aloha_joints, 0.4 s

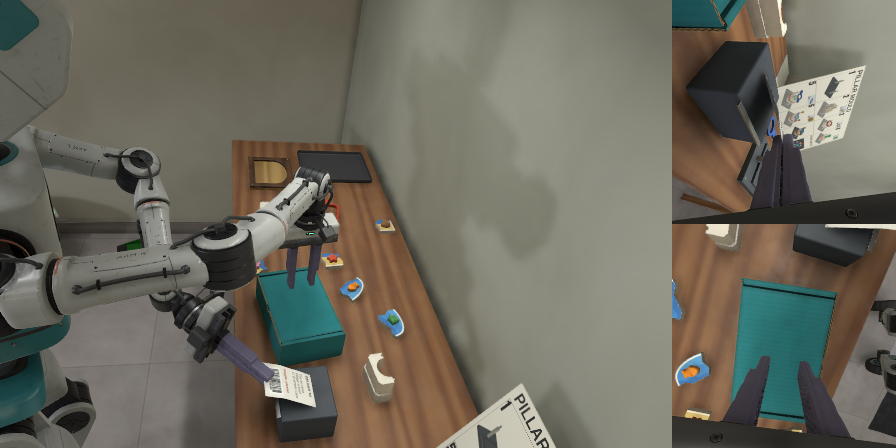R joints 99 21 -105 61 103 -84 -40, 593 -162 159, 1 0 -100, -98 21 -1, 36. L joints 75 -13 -115 82 -17 -37 31, 422 -341 127, 45 -85 -26, 32 -12 94, 0. Torso joints 376. Base. Camera 119 -887 955, 49 65 -59, 84 -52 13
[1.310, -0.229, -2.006, 1.423, -0.303, -0.645, 0.549, 0.00, 1.735, 0.359, -1.838, 1.060, 1.801, -1.459, -0.692, 0.28, 0.376, 0.000, 0.000, 0.000]

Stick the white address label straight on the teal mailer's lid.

[1.501, -0.094, -1.966, 1.614, -0.150, -0.664, 0.522, 0.00, 1.725, 0.172, -1.802, 0.655, 1.802, -1.545, -0.896, 0.00, 0.373, 0.000, 0.000, 0.000]
